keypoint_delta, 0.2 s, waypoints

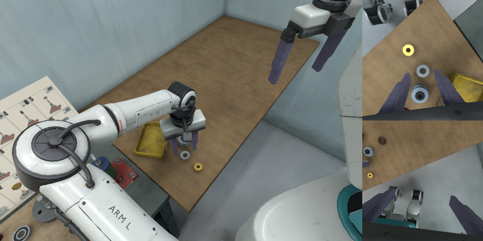R 289 342 428, 0 100 0, 95 0 32, 128. L -21 603 354, 0 100 0, -95 0 -31, 56. Base. Camera 658, -4 78 63, 100 6 0

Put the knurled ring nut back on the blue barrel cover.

R500500500 L500507499500500502500500502 B500500500
